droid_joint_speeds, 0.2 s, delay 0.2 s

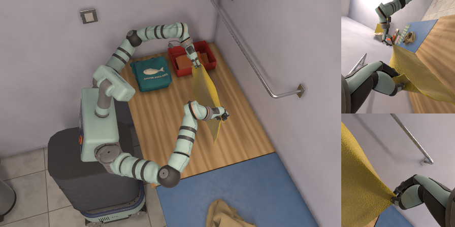R joints 120 70 -69 100 93 -86 83, 646 -161 1097, 32 3 -95, 94 7 33, 2, tips 14 34 103, 18 49 105, 3 48 105. L joints 116 74 -65 80 147 -81 -23, 621 187 1104, 32 -8 -94, -20 97 -15, 0, tips 14 -36 103, 18 -48 105, 4 -48 104. Torso joints 120. Base. Camera 249 -884 2265, 12 56 -82, 98 -22 0

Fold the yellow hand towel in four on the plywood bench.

[-0.10, 0.00, -0.08, 0.07, -0.09, 0.11, 0.06, 1.00, 0.000, 0.000, 0.000, 0.000, 0.000, 0.000, 0.000, 0.000, 0.000, -0.08, 0.04, -0.07, 0.12, -0.05, 0.13, -0.07, 1.00, 0.000, 0.000, 0.000, 0.000, 0.000, 0.000, 0.000, 0.000, 0.000, 0.001, 0.000, 0.000, 0.00]
